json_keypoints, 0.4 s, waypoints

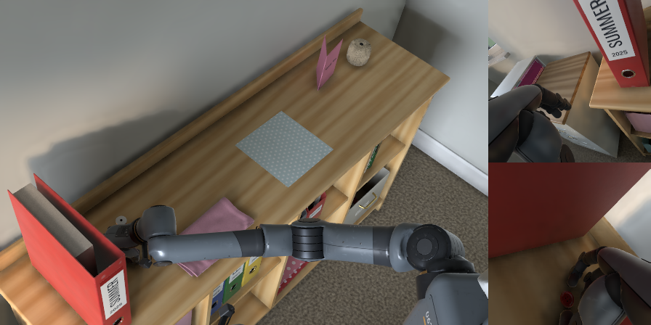R 762 -371 -2, 0 0 -100, 96 -26 0, 18, tips 17 22 107, 26 70 108, 6 44 75, -13 40 67. L 616 -12 174, 0 0 -100, -100 0 0, 96, tips 17 13 122, 29 -106 123, 6 -107 125, -18 -107 121. Camera 605 434 1421, -9 -62 -78, -99 3 10
{"right": {"points": [761.9, -371.4, 118.4, 743.1, -366.2, -1.5, 780.1, -376.4, -1.6], "thumb": [17.3, 22.3, 107.2], "index": [26.1, 70.3, 108.2], "middle": [5.6, 44.1, 75.1], "ring": [-13.1, 40.3, 66.5]}, "left": {"points": [615.9, -11.6, 294.4, 558.0, -11.7, 174.4, 674.0, -11.6, 174.5], "thumb": [16.8, 12.6, 122.0], "index": [29.1, -106.0, 123.5], "middle": [5.6, -106.9, 124.6], "ring": [-18.0, -107.0, 121.0]}}

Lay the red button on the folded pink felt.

{"right": {"points": [762.6, -370.8, 116.3, 746.2, -367.2, -3.6, 776.6, -375.6, -3.8], "thumb": [17.3, 27.4, 107.3], "index": [26.1, 66.3, 109.2], "middle": [5.6, 43.9, 74.7], "ring": [-13.5, 40.1, 66.2]}, "left": {"points": [617.1, -12.2, 293.9, 559.1, -12.2, 173.9, 675.1, -12.1, 173.9]}}
